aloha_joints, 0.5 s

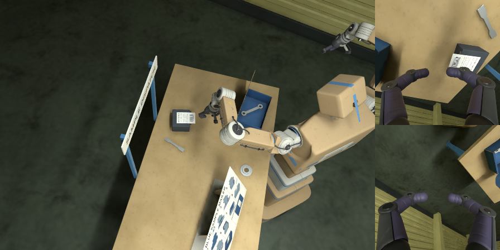R joints 156 37 -127 96 -78 40 52, 419 -317 1151, 26 9 -96, -2 100 9, 34, tips 0 -26 131, 0 25 131. L joints 148 61 -140 100 -80 18 18, 383 481 995, 16 1 -99, 23 97 5, 30, tips 0 24 130, 0 -23 130. Torso joints 459. Base. Camera -269 1025 2525, 38 -24 -89, -43 -90 6
[2.576, 1.066, -2.440, 1.754, -1.390, 0.318, 0.313, 0.23, 0.000, 0.024, 0.130, 0.000, -0.023, 0.130, 2.719, 0.642, -2.225, 1.669, -1.357, 0.695, 0.899, 0.27, 0.000, -0.026, 0.131, 0.000, 0.025, 0.131, 0.459, 0.000, 0.000, 0.000]

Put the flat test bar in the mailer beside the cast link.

[2.356, 1.198, -2.418, 1.371, -1.315, 0.195, 0.267, 0.24, 0.000, 0.024, 0.130, 0.000, -0.023, 0.130, 2.716, 0.643, -2.224, 1.672, -1.356, 0.692, 0.902, 0.27, 0.000, -0.025, 0.131, 0.000, 0.026, 0.130, 0.460, 0.000, 0.000, 0.000]
